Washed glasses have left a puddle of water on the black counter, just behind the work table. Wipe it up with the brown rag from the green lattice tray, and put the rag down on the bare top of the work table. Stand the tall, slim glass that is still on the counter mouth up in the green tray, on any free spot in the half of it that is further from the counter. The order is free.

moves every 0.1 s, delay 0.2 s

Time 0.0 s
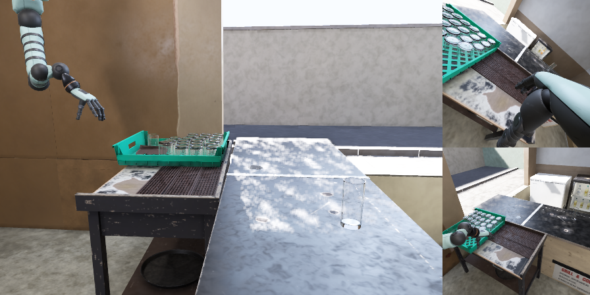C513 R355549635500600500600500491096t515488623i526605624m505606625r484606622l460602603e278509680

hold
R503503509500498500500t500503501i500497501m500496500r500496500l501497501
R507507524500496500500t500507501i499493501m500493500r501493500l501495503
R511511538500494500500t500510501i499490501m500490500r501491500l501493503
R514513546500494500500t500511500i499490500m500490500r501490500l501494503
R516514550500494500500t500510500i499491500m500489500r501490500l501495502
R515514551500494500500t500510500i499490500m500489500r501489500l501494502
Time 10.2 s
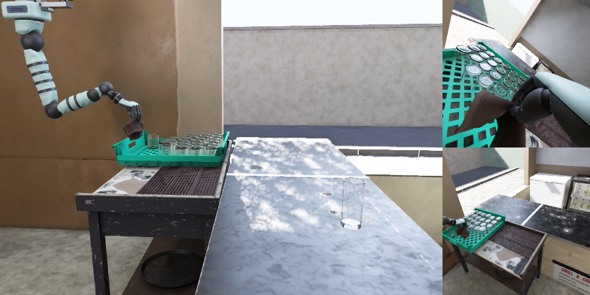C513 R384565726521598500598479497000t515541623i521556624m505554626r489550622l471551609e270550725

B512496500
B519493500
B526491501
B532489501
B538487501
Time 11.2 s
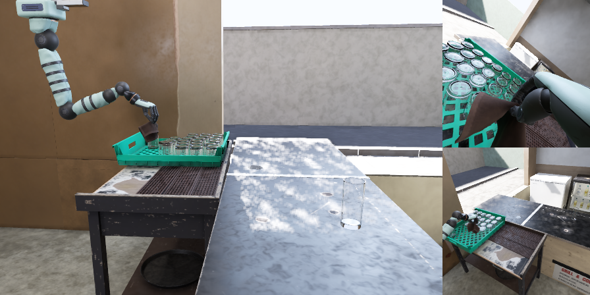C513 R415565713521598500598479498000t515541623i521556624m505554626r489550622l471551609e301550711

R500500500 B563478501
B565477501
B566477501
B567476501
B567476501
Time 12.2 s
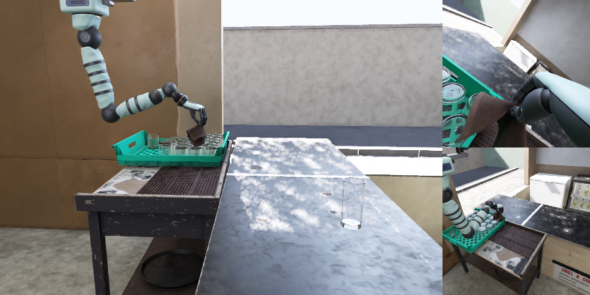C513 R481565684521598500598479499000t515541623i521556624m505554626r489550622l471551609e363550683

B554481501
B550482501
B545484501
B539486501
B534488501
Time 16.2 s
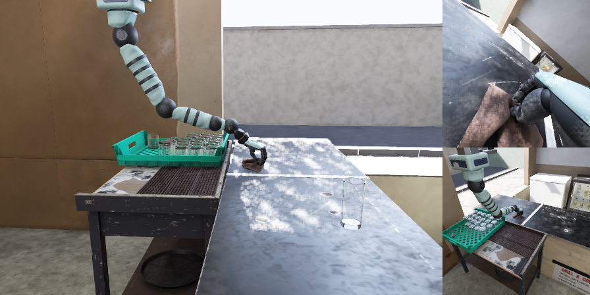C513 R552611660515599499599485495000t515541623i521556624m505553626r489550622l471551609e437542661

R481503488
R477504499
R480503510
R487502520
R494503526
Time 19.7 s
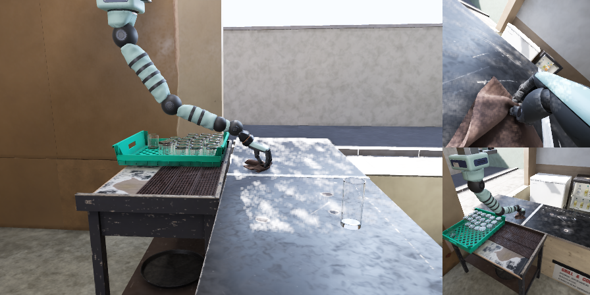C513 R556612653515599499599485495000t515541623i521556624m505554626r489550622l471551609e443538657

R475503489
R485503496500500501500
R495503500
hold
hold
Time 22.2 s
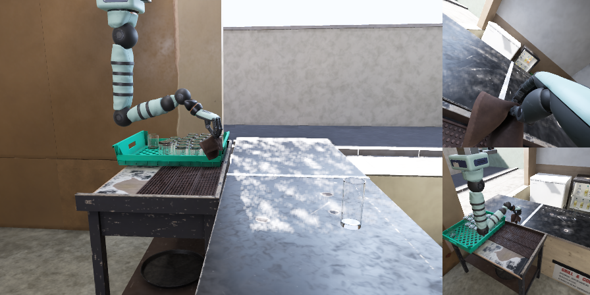C513 R498572640519598496595481477000t514542623i521556624m505554626r489550622l471551609e385552664

hold
hold
hold
hold
hold
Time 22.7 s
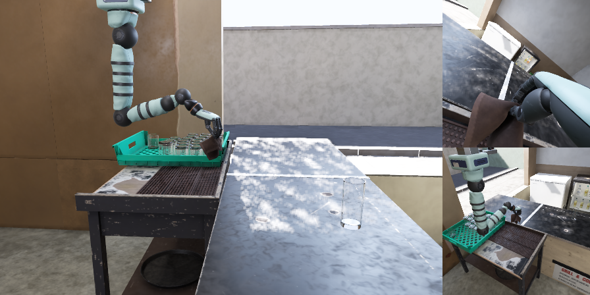C513 R498572640519598496595481478000t514542623i521556624m505554626r489550622l471551609e385552664

hold
hold
hold
hold
hold
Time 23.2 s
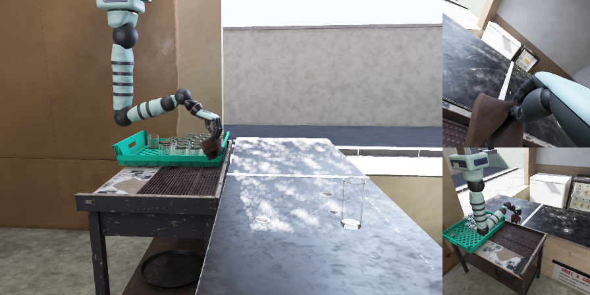C513 R498572640519598496595481478000t514542623i521556624m505554626r489550622l471551609e385552664

hold
hold
hold
hold
hold
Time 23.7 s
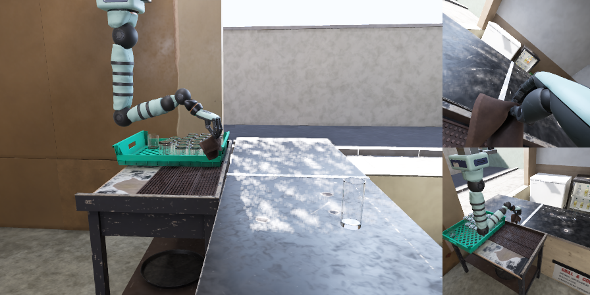C513 R498572640519598496595481478000t514542623i521556624m505554626r489550622l471551609e385552664

hold
hold
hold
B499500500
B493498500
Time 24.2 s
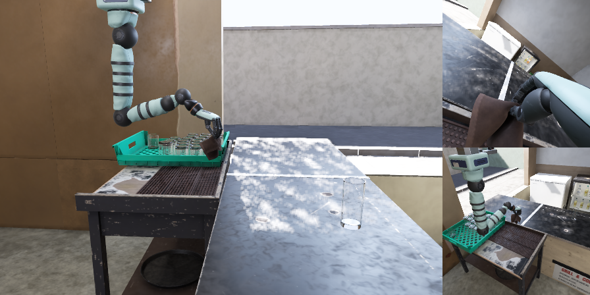C513 R498572640519598496595481478000t514542623i521556624m505554626r489550622l471551609e385552664

B483496500
B472493500
B462491500
B454489500
B448488500
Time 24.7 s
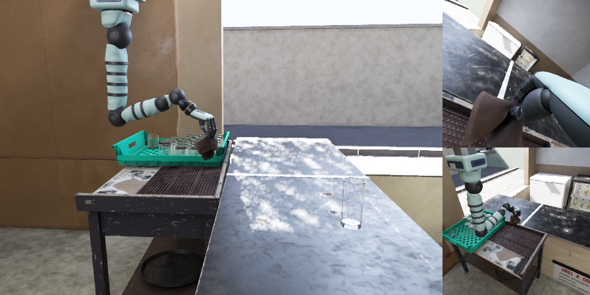C513 R489572639519598496596481477000t514542623i521556624m505554626r489550622l471551609e378552663

B442487500
B438485500
B436485500
B435485500
B436485501
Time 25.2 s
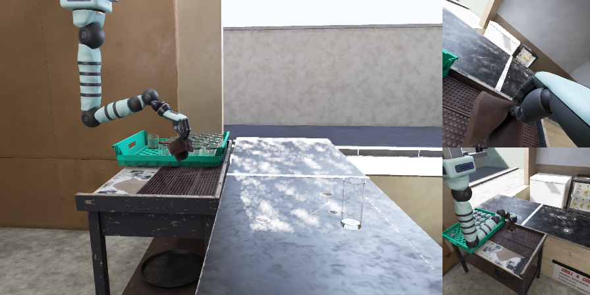C513 R457572634519598496596481478000t514542623i521556624m505554626r489550622l471551609e348552658

B439485501
B443486500
B449488500
B456490500
B464491500
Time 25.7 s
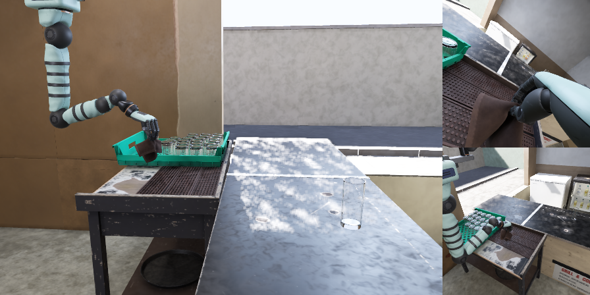C513 R420572628519598496596481478000t514542623i521556624m505554626r489550622l471551609e307552651

B473493500
B483496500
B493499500
hold
hold
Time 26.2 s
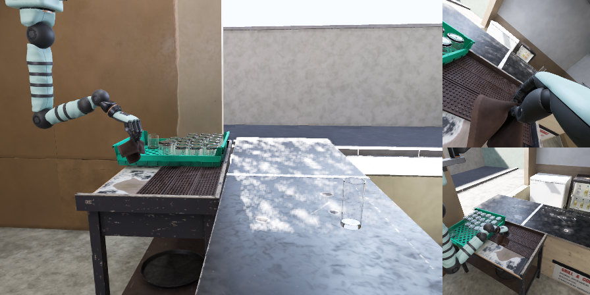C513 R407572626519598496596481478000t514542623i521556624m505554626r489550622l471551609e295552649

hold
hold
hold
R495515499500501501500
R489532497500501502500
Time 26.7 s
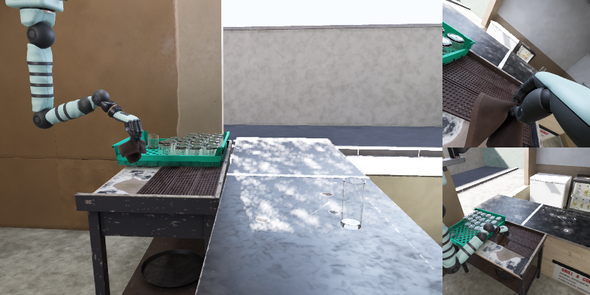C513 R408572626519598496596481478000t514542623i521556624m505554626r489550622l471551609e295552649

R486545497501502503500
R487550496502502505500
R490553497502502506500
R493553498501501506500
R497548499501501505500
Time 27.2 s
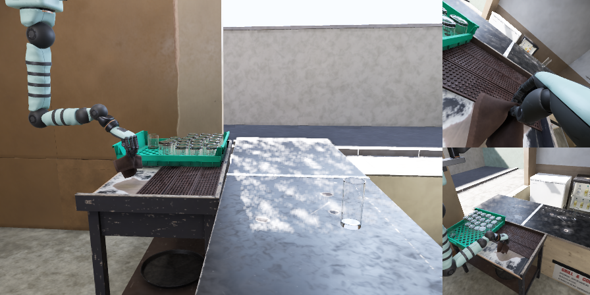C513 R402593625512599497596487475000t514542623i521556624m505554626r489550622l471551609e289551651

R499541499501501504500
R500532500
R500523500500500501500
R500512500
hold
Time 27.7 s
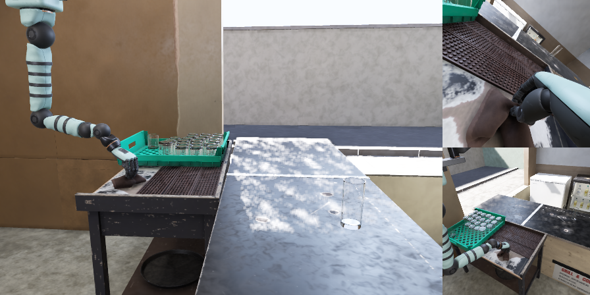C513 R400615625505600499596495473000t514541623i521556624m505554626r489550622l471551609e291552651

hold
hold
Rt505534480i499483492
Rt504526488i500495499m500492496r500498498
Rt501497502i502519505m500512502r501488486l501493495
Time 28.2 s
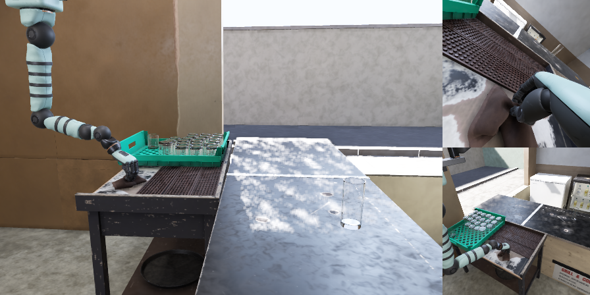C513 R400617624505600499596495473000t514541623i521556624m505554626r489550622l471551609e292552650

Rt500465503i504541502m500531503r501484465l503482480
Rt500446500i504539500m500547499r500492454l503484461
Rt501459499i503528496m500537497r499503463l500495461
Rt500477496l498505474
Rt500491497i501506498m500508498
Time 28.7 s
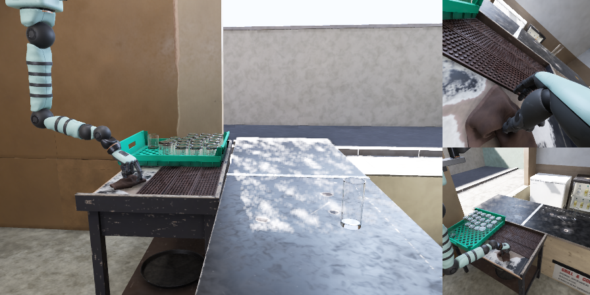C513 R400617624505600499596495473077t515502627i525597627m505593628r489535577l475531577e292552650

Rr500501498
Rt500501500i500499500m500501500r500501499l500501499
R500490500t500504501i500497500m500495500
R500475500i500498500
R502460499t500504501i500502499m500501500
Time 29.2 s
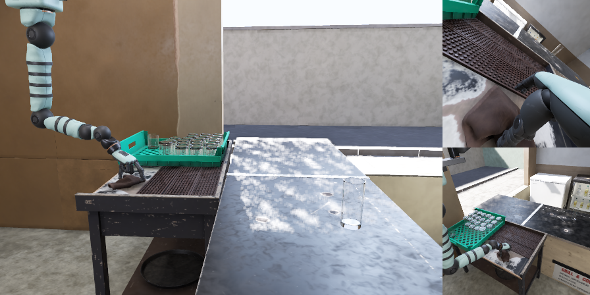C513 R400617624505600499596495473096t515490623i525601626m505606625r489540566l473537560e292552650

R504451496t500509501i500503499m500499500r500500499l500500499
R508448490500502500500t499500500i500504498m500498500r500500501l500500501
R513450484500504499500r500500501l500500501
R519456478500504498500
R525462471499505498500t500499500
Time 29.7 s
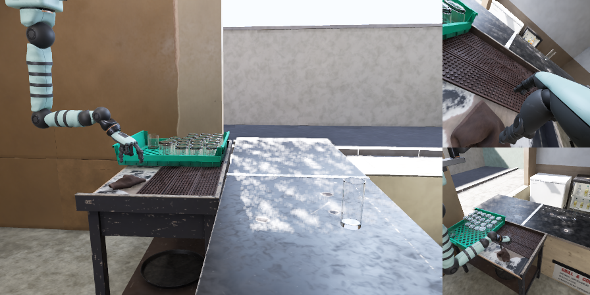C513 R403590620506600498595494470089t515494624i525596627m505601625r489540566l473538560e295552650

R529470466499506499500l500500499
R532477463499506499500
R533482460499506498500
R533483460499505498500
R533484460499505498500
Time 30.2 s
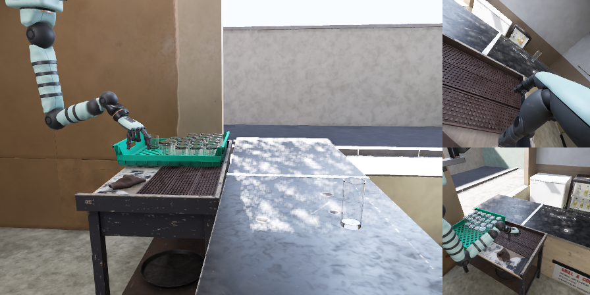C513 R417576604508600496592491462090t515493624i525596627m505601625r489540567l473538559e312552644

R533484460499505499500
R530486465499504499500
R524488472
R514493483500502500500
R505497492
